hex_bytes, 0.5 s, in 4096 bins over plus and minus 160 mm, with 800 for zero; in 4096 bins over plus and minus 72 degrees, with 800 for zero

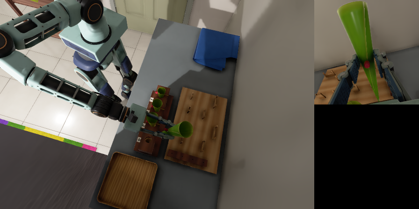R 76 683 142, 92 27 -26, -28 0 -96, 35. Base. Camera 950, 3 94 35, 100 -4 0

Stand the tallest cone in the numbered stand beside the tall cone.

6CF95A4577FFA26800C0D800800800
